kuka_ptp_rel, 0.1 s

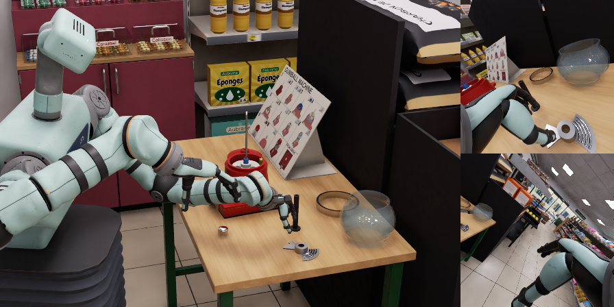R joints 47 105 -8 121 115 -73 58, 469 -308 410, 19 12 -97, 96 16 21, 81, tips 13 -10 103, 18 89 104, 3 90 105. L joints 50 4 -13 74 9 -117 140, 641 181 79, 40 -2 -92, -22 -97 -8, 33, tips 13 -8 104, 12 -70 105, 5 -37 62. Torso joints 206. Base. Camera 590 -1439 1037, -7 90 -42, 100 7 0

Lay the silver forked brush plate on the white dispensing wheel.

R: PTP_REL {A1 0.26, A2 0.12, A3 0.10, A4 -0.07, A5 0.31, A6 -0.22, A7 0.02}
L: PTP_REL {A1 2.15, A2 -1.00, A3 1.19, A4 -4.54, A5 -0.73, A6 0.86, A7 2.69}
L: GRIP(33.5)
SET_torso({t1 -1.4})
